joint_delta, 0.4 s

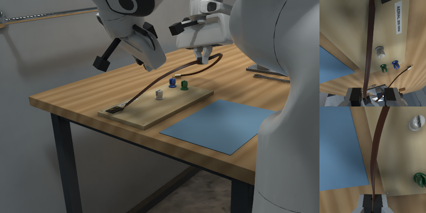R joints 18 22 21 116 21 42 -62, 514 41 113, -19 32 -93, 97 -8 -23, 1. L joints -67 17 80 142 24 24 69, 549 212 133, 11 -47 -88, 97 -13 19, 26. Camera -116 737 341, 71 -61 -36, -66 -75 -4

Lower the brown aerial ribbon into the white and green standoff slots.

R555543430415316529542499 L771540263432427492720500
